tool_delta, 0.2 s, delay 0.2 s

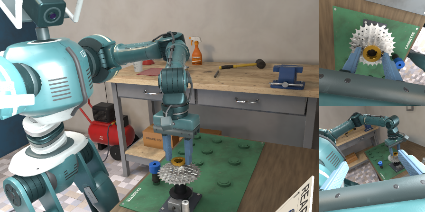R -297 146 554, 73 19 66, 66 6 -75, 110. L 22 385 672, 1 100 -1, -87 1 49, 47. Base. Camera 536, -3 33 94, 100 7 0

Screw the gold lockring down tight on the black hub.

L500500501499500501482 B500500500
